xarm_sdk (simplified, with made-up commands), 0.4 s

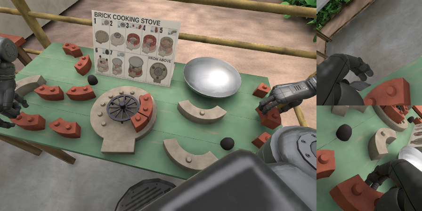R 142 -587 879, 0 0 -100, 52 86 0, 44, tips 16 16 124, 23 74 126, 6 75 125, -9 41 58, -21 39 53. L 563 263 886, 0 0 -100, 79 -61 0, 64, tips 15 -7 124, 24 -86 126, 7 -86 125, -10 -40 66, -22 -39 60. Base. Head -29 52. Camera 89 -40 1341, 49 -29 -82, -48 -88 3
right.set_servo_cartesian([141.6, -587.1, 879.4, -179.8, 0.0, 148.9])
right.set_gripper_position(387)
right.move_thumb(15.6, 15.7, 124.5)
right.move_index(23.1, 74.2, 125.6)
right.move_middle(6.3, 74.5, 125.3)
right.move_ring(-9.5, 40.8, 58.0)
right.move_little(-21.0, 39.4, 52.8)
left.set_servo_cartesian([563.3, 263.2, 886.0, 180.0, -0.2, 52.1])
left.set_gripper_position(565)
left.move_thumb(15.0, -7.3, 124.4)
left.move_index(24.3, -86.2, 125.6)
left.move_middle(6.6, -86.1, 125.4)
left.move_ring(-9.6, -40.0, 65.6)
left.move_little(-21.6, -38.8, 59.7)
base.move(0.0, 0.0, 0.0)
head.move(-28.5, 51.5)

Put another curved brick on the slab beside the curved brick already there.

right.set_servo_cartesian([197.1, -519.6, 943.7, -180.2, -0.3, 158.8])
right.set_gripper_position(258)
right.move_thumb(18.3, 49.6, 115.3)
right.move_index(22.4, 56.4, 121.5)
right.move_middle(5.6, 58.0, 120.1)
right.move_ring(-10.5, 41.8, 56.0)
right.move_little(-21.1, 40.5, 51.5)
left.set_servo_cartesian([562.8, 264.1, 886.0, 180.0, -0.2, 52.1])
left.move_thumb(15.0, -7.6, 124.4)
left.move_middle(6.6, -85.9, 125.4)
left.move_ring(-9.6, -40.0, 65.7)
left.move_little(-21.5, -38.8, 59.7)
base.move(0.1, 0.0, 0.0)
